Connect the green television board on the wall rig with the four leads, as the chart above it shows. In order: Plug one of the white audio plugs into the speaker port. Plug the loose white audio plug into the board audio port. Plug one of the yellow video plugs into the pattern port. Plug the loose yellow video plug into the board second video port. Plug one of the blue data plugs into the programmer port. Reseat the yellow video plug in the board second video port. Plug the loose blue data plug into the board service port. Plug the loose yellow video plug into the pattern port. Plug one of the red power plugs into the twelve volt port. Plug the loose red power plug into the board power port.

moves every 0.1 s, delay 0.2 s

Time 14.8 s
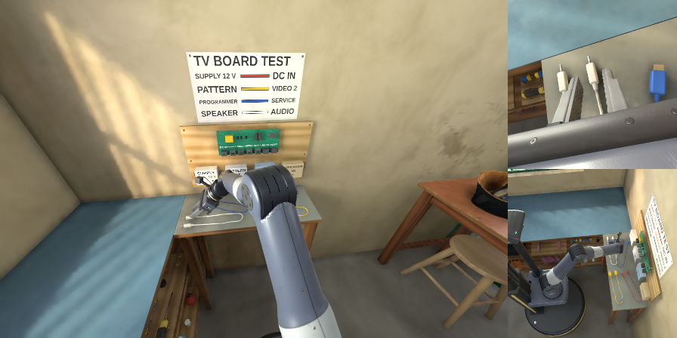C531 R432636380429570490487500599027e506552320 E492532

R495505499
R497502499
R499501499
hold
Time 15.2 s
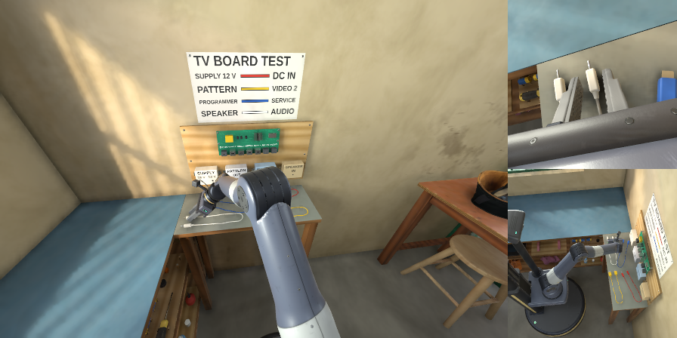C531 R429639380429570490487500599027e504553321 E492532

hold
R501499499500500500472
hold
hold
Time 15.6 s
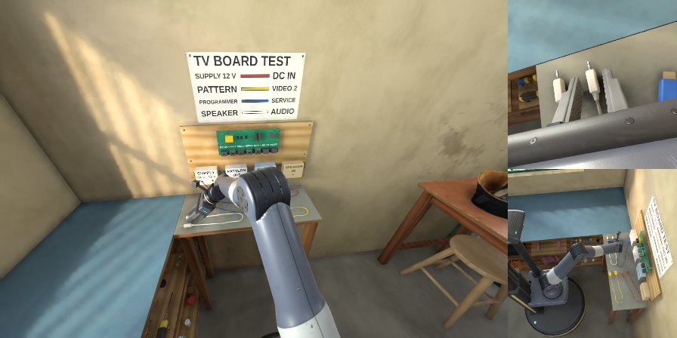C531 R429639380429570490487500599022e504553321 E492532

hold
hold
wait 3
R501495499
R502490498
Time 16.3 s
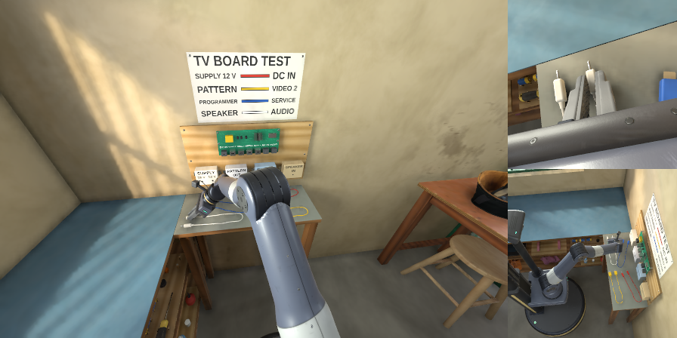C531 R429639380429570490487501599011e504553321 E492532

R506484497500502500500
R512481498500505500500
R522482502500509500500
R531486507500513500500
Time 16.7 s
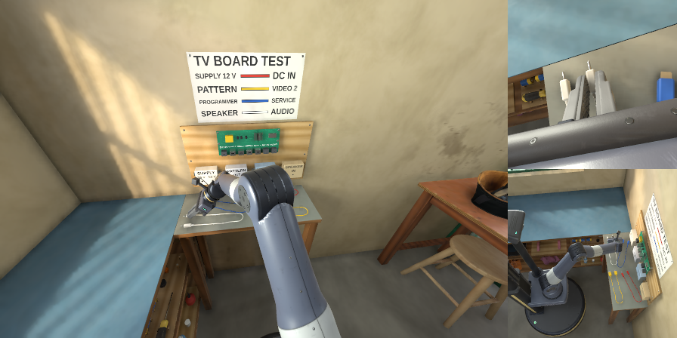C531 R431633379429570493490501600011e506550318 E492532

R537489511500516500500
R541491512500518500500
R541492512500518500500
R542493513500519500500
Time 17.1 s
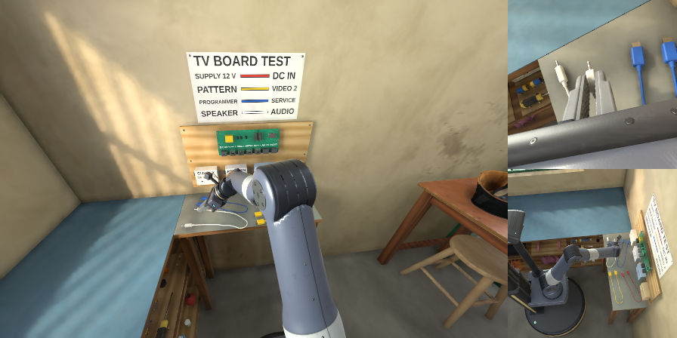C531 R446628384429570509513501599011e515542311 E492532

R543493513500519500500
R543493513501519500500
R542493513500519499500
R542493513500519499500
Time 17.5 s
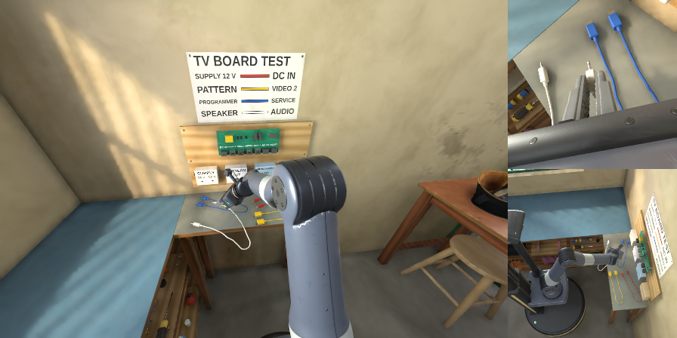C531 R464626390434569529541500591011e522537305 E492532

R543492512500518500500
R543493512500518500500
R543493512500519500500
R543493512500519500500
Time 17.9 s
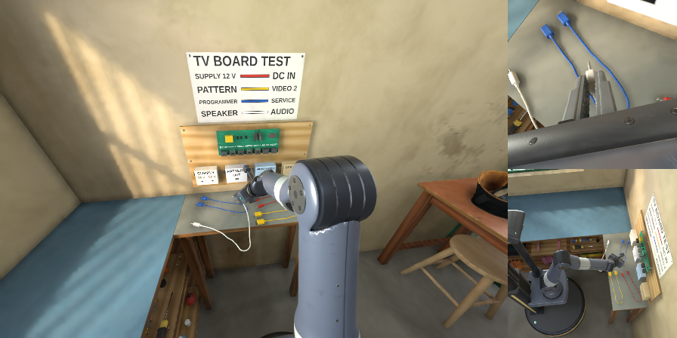C531 R483623395445570546564501576011e527534299 E492532

R544492512500519499500
R544493511500518499500
R545493511500519500500
R544493511500519500500
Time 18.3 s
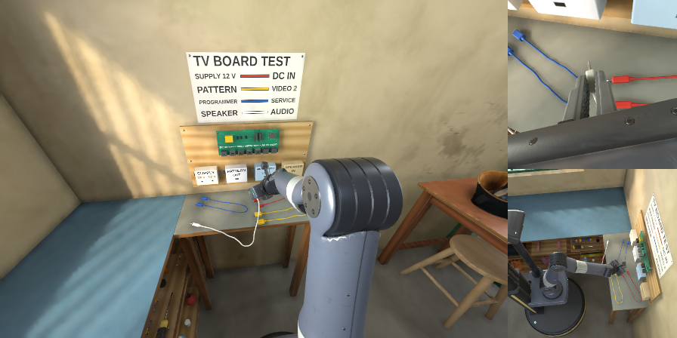C531 R502620401460570559583500556011e531532295 E492532

R544493512500519499500
R544492511500518499500
R541493510500517500500
R536494508501516500500
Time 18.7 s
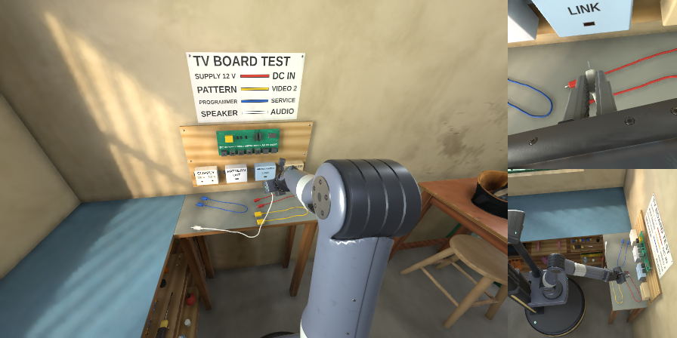C531 R521617406478570568595500531011e533532293 E492532

R527496506500512500500
R517497504500507500500
R508499501
hold
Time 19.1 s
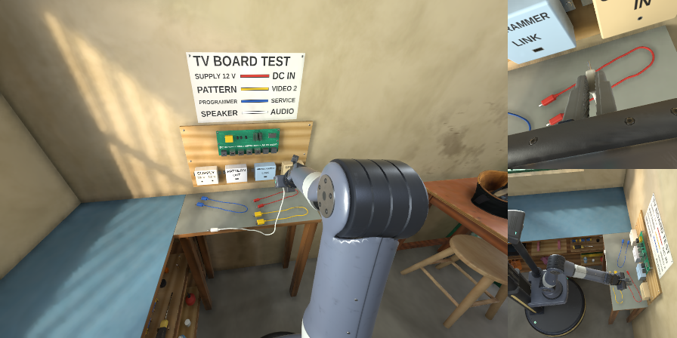C531 R532615409490570571599500513011e535532293 E492532

R500499499500501500500
hold
hold
hold
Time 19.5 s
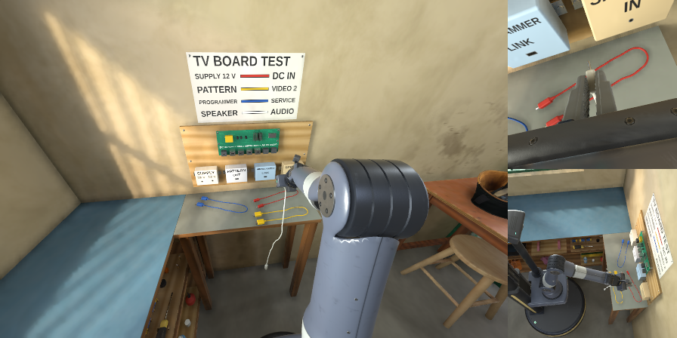C531 R533615409491570571599500512011e535532293 E492532

hold
hold
hold
hold
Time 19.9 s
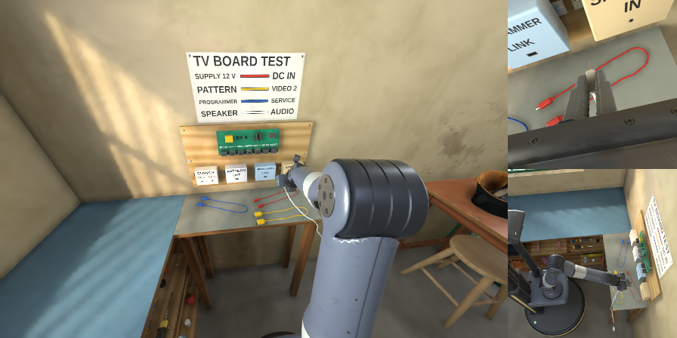C531 R533615409491570571599500512011e535532293 E492532

hold
hold
hold
hold
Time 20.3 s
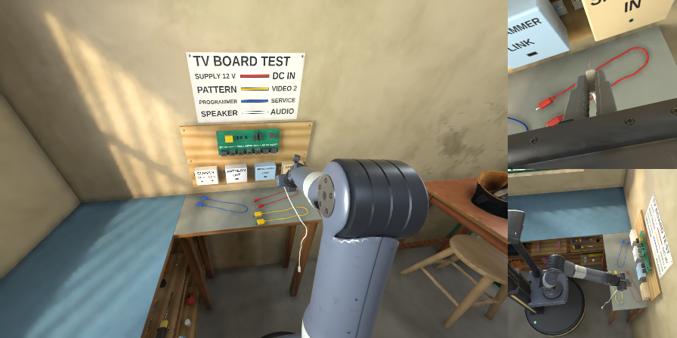C531 R533615409491570571599500512011e535532293 E492532

R504499501
R508499503
R513498505
R518497507
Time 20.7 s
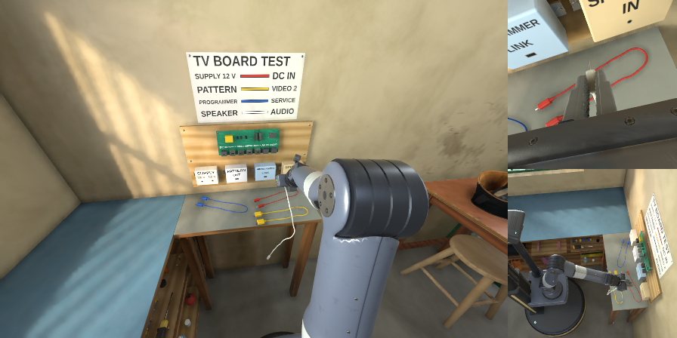C531 R534615410491570571599500512011e535532294 E492532

R521497508
R521497508
R521496509
R519497509
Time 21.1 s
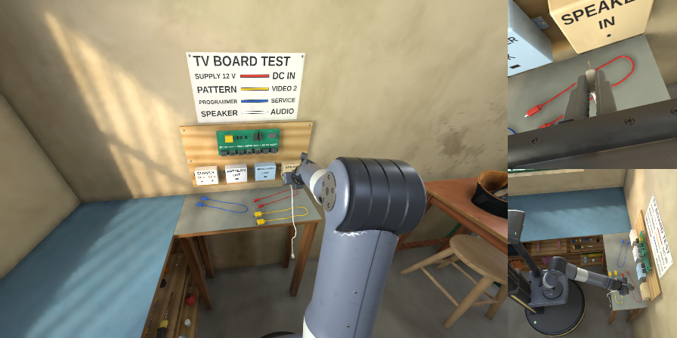C531 R543614413491570571599500512011e538533297 E492532

R513498509
R507498507
R503499507
R500499507
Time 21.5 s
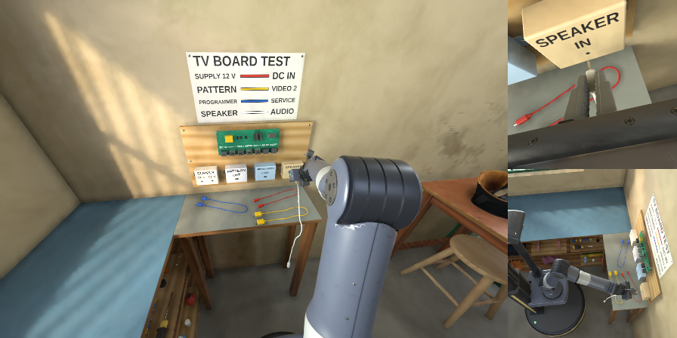C531 R548613417491570571599500512011e540535300 E492532

R499500507
R499499507
R500499506
R501500505501500499500
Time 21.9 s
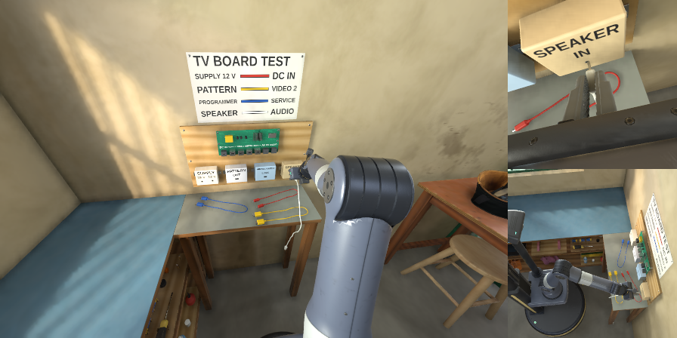C531 R548613420491570570599501512011e540536303 E492532

R501499503
hold
hold
hold
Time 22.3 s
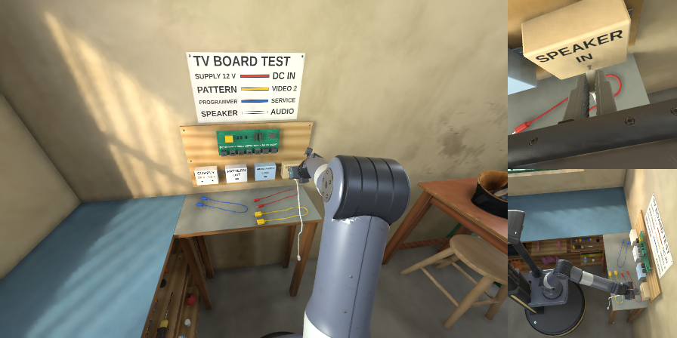C531 R548613421491570571599500513011e540536303 E492532

hold
hold
hold
hold
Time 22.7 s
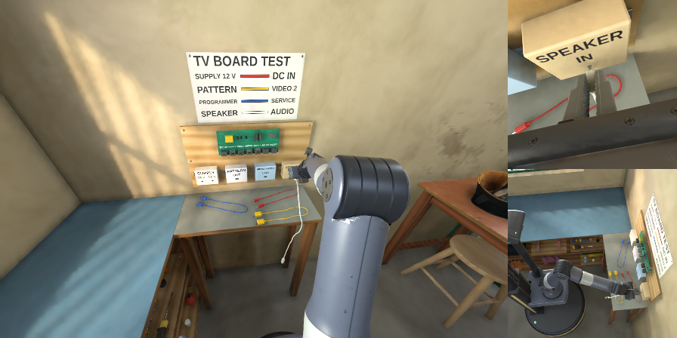C531 R548613421491570571599500513011e540536303 E492532

hold
R501499501
R501499504
R500499508
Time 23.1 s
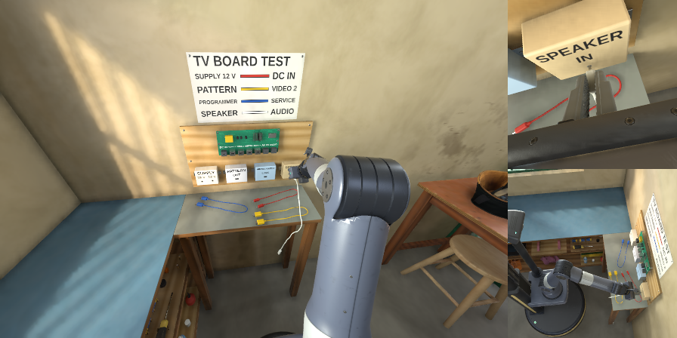C531 R548613421491570571599500513011e540536303 E492532

R500499511
R500499513
R500500510
hold
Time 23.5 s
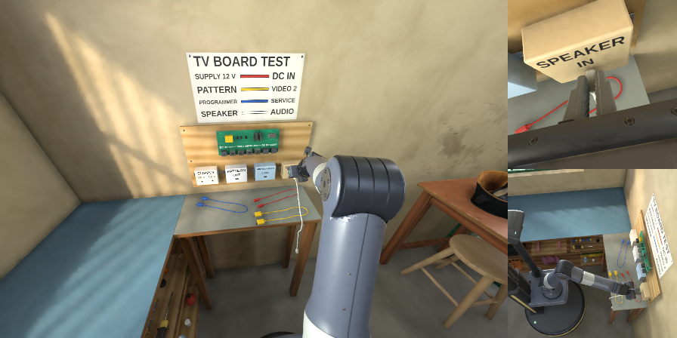C531 R547613423491571570599500513011e540537306 E492532

R501499505
R501499501
R501499499
R502499497
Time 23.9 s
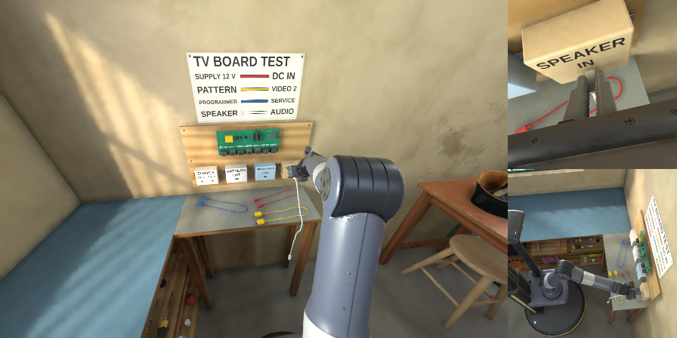C531 R548613423491571570599500513011e540537305 E492532

hold
hold
hold
hold
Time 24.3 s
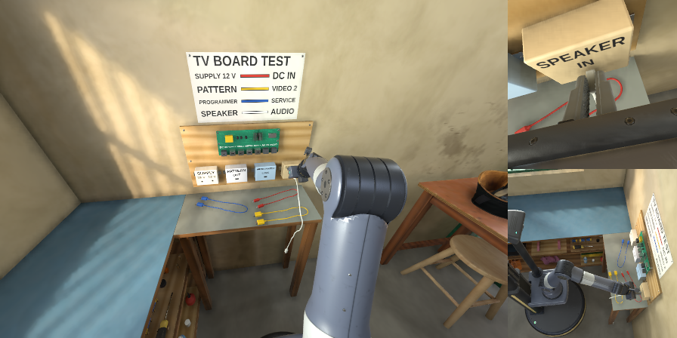C531 R548613422491570571599500513011e540537304 E492532

hold
hold
hold
hold
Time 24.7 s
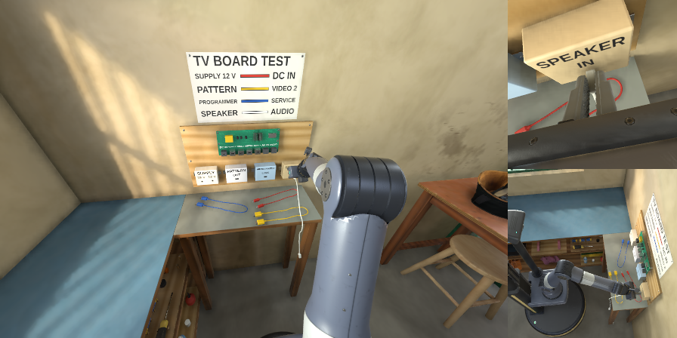C531 R548613422491570571599500513011e540537304 E492532

hold
hold
hold
hold
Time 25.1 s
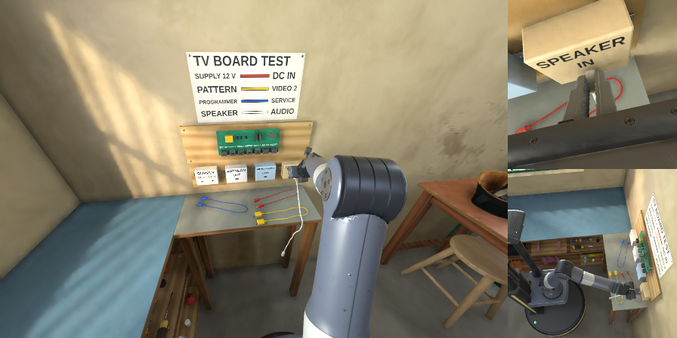C531 R548613422491570571599500513011e540537304 E492532

hold
hold
hold
hold
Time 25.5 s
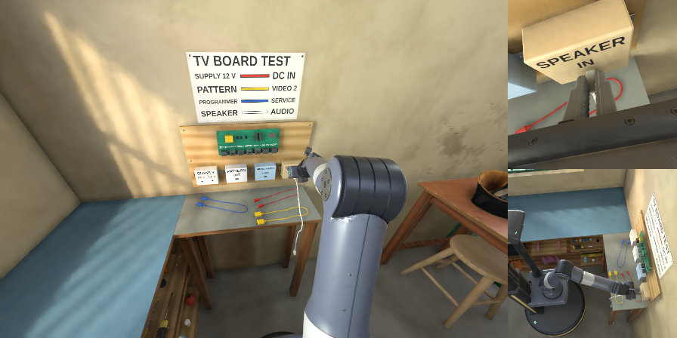C531 R548613422491570571599500513011e540537304 E492532

hold
hold
hold
hold
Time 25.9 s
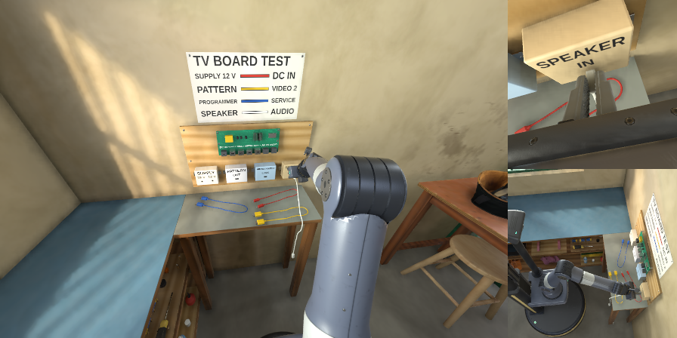C531 R548613422491570571599500513011e540537304 E492532

hold
hold
hold
hold
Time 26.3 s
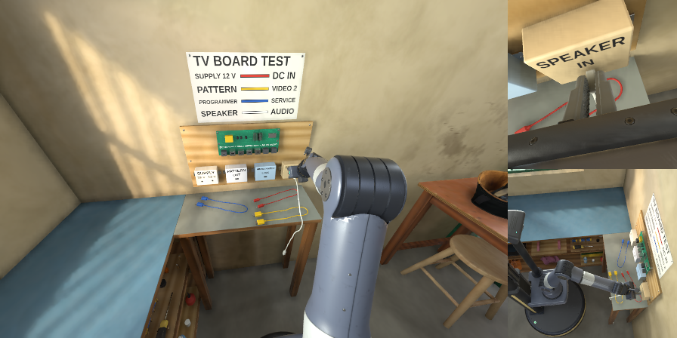C531 R548613422491570571599500513011e540537304 E492532

hold
hold
hold
hold
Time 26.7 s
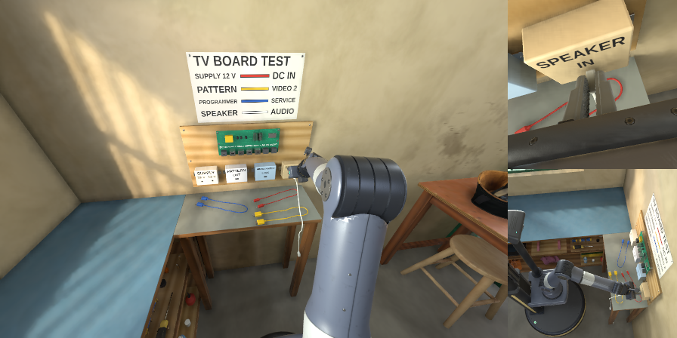C531 R548613422491570571599500513011e540537304 E492532

hold
hold
hold
hold
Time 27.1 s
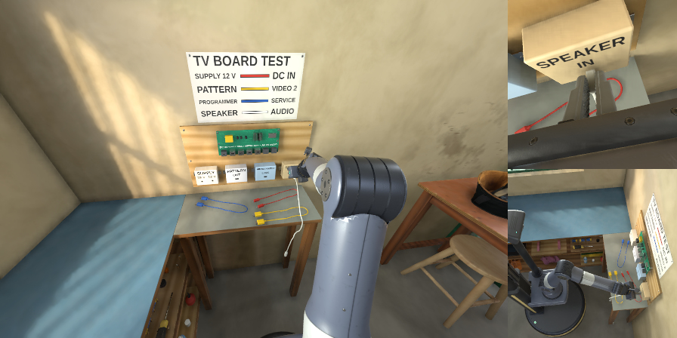C531 R548613422491570571599500513011e540537304 E492532

hold
hold
hold
hold
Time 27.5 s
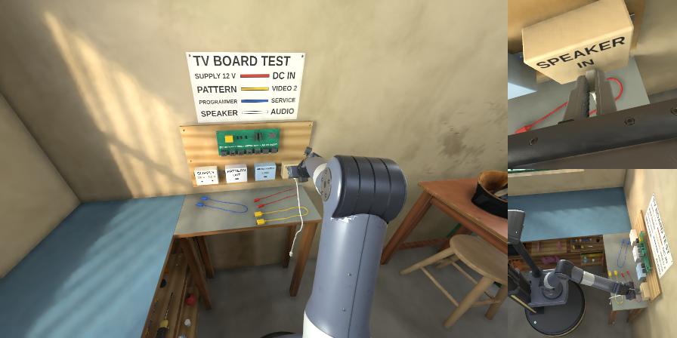C531 R548613422491570571599500513011e540537304 E492532

hold
hold
hold
hold
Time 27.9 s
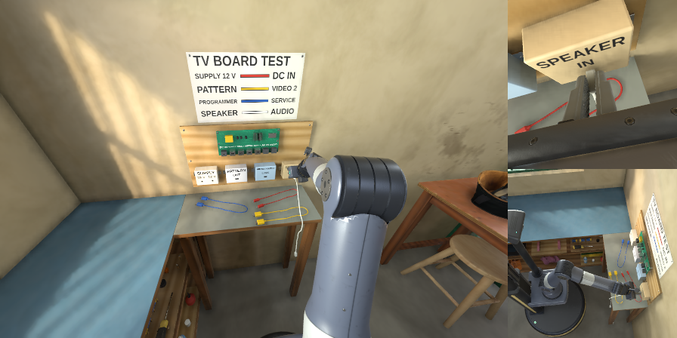C531 R548613422491570571599500513011e540537304 E492532

hold
hold
hold
hold
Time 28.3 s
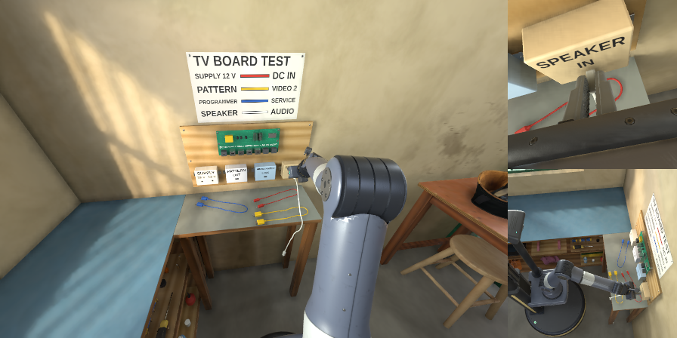C531 R548613422491570571599500513011e540537304 E492532

hold
hold
hold
hold
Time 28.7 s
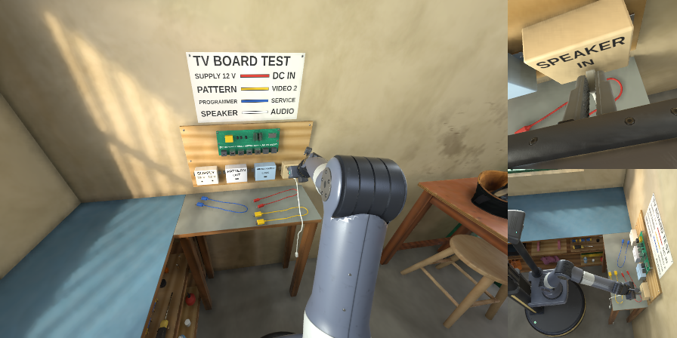C531 R548613422491570571599500513011e540537304 E492532

hold
hold
hold
hold
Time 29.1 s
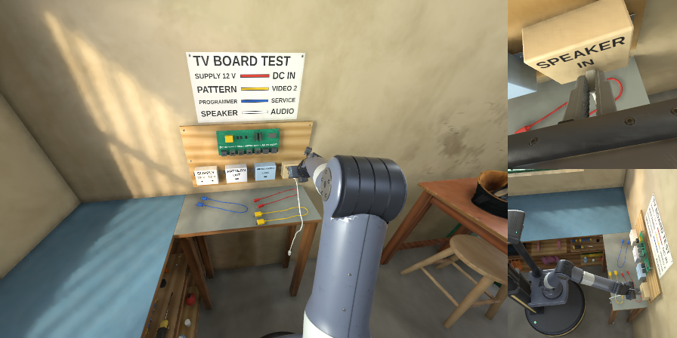C531 R548613422491570571599500513011e540537304 E492532

hold
hold
hold
hold
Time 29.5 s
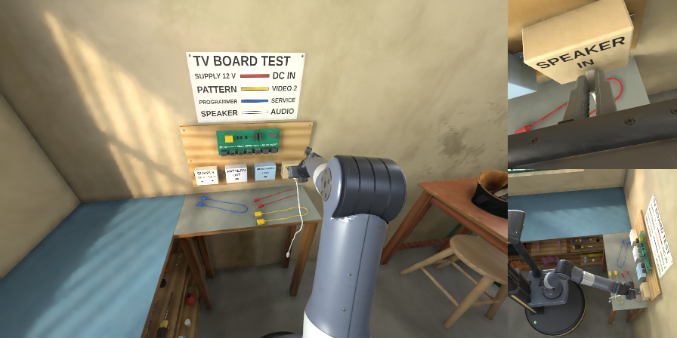C531 R548613422491570571599500513011e540537304 E492532

hold
hold
hold
hold
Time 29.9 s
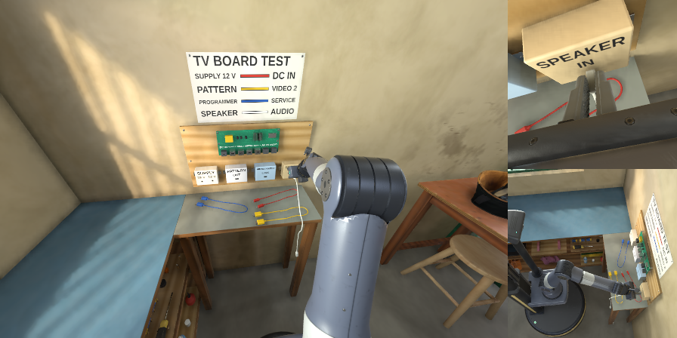C531 R548613422491570571599500513011e540537304 E492532

hold
hold
hold
hold
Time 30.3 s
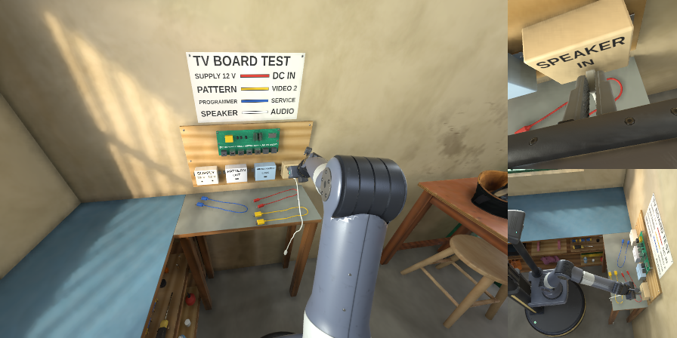C531 R548613422491570571599500513011e540537304 E492532

hold
hold
hold
hold
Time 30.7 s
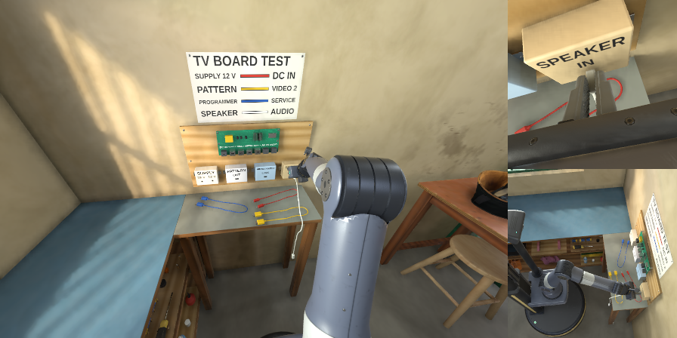C531 R548613422491570571599500513011e540537304 E492532

hold
hold
hold
hold
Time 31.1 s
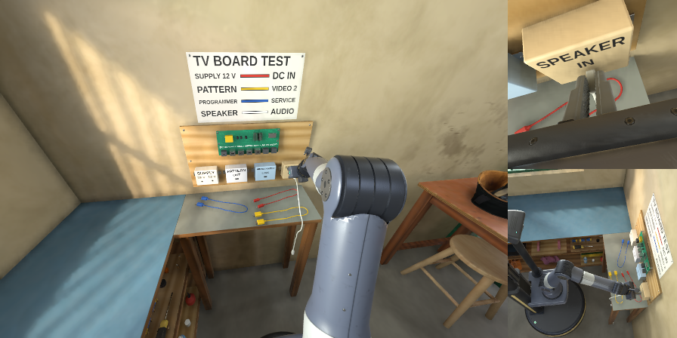C531 R548613422491570571599500513011e540537304 E492532

hold
hold
hold
hold
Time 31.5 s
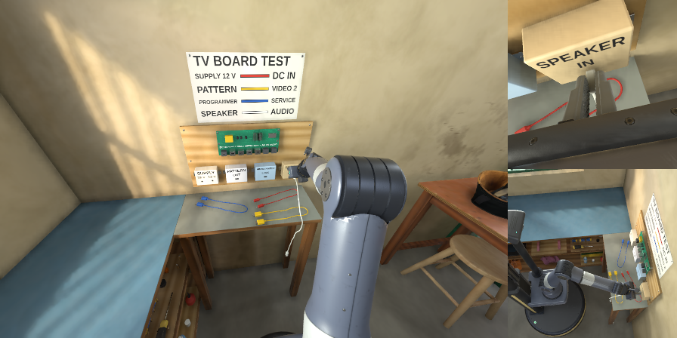C531 R548613422491570571599500513011e540537304 E492532

hold
hold
hold
hold
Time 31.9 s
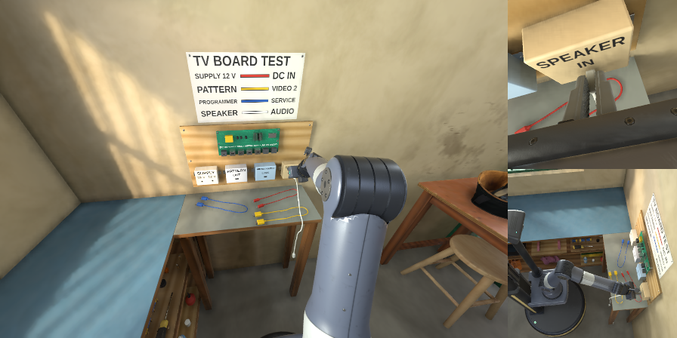C531 R548613422491570571599500513011e540537304 E492532

hold
hold
hold
hold
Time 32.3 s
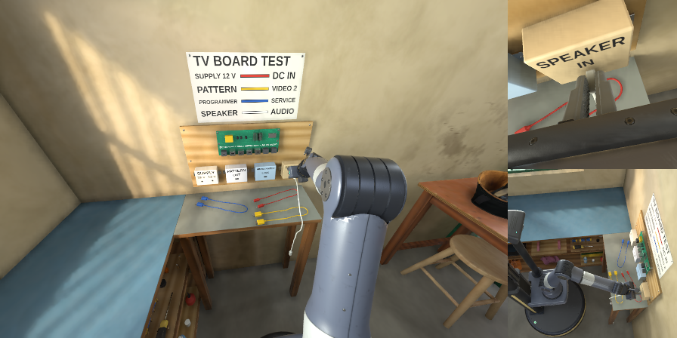C531 R548613422491570571599500513011e540537304 E492532

hold
hold
hold
hold
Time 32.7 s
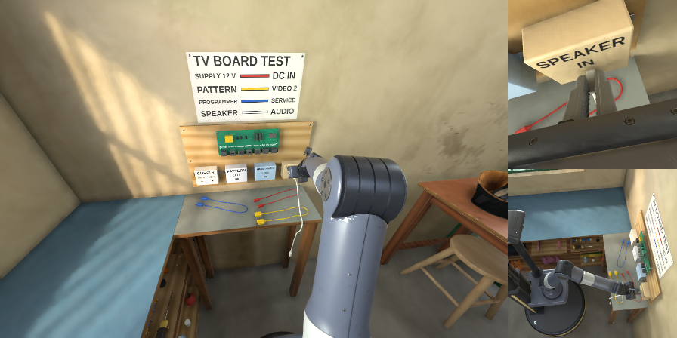C531 R548613422491570571599500513011e540537304 E492532

R502499497500500500513
hold
hold
hold
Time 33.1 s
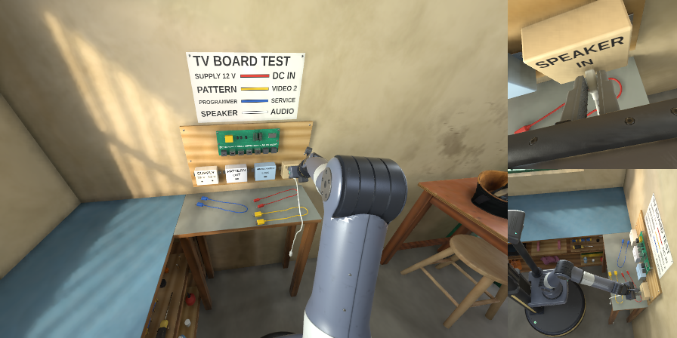C531 R548613422491570571599500513024e540537304 E492532

hold
R500497497
R500494495
R501490489
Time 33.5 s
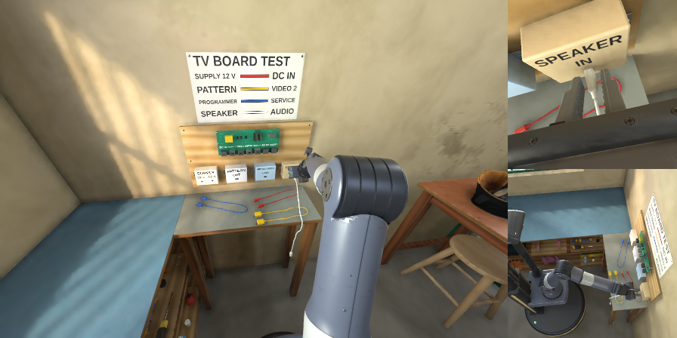C531 R548613421491570571599500513024e540536303 E492532

R503486481500500500516
R504486471499501502500
R504490465498503504500
R504494461496505508500
